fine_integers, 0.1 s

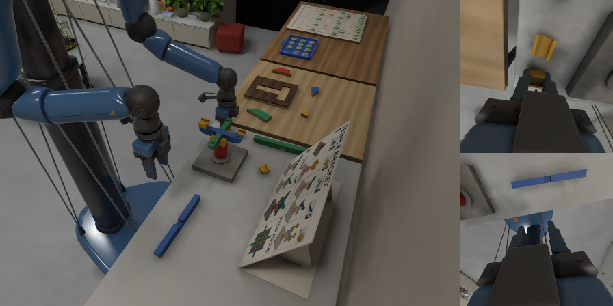R 277 -180 179, 0 0 -100, -19 -98 0, 46. L 381 197 19, 0 0 -100, -15 -99 0, 30. Base. Camera 590 -707 842, -14 68 -72, 97 22 2
27689,-18008,17931,-31261,2973,-22,4645,38137,19678,1859,31321,-2420,-67,2957,0,0,0

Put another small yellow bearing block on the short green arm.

27657,-17988,17932,-31260,2973,-22,4645,38098,19509,4117,31320,-2423,-66,1866,-3,1,2
